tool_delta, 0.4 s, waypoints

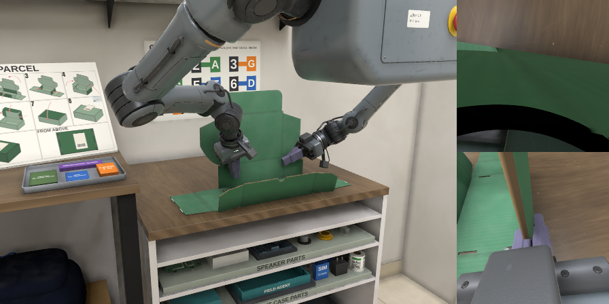R 183 347 1228, -87 37 -32, -39 -11 91, 6. L 17 359 1127, 8 90 43, 89 -26 38, 0. Base. Camera 414, 0 25 97, 100 1 0

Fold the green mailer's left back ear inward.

R498499502500500500494 L502504488501499500501 B500500500
